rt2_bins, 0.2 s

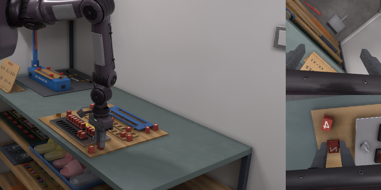R 60 -492 35, 0 1 -100, 69 73 0, 24. L 442 319 364, 0 0 -100, 0 100 0, 110. Base. Camera -1256 -801 683, 95 10 -31, 13 -99 5

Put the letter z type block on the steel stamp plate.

0 128 128 128 128 128 128 255 128 128 128 128 128 128 0 128 128 128
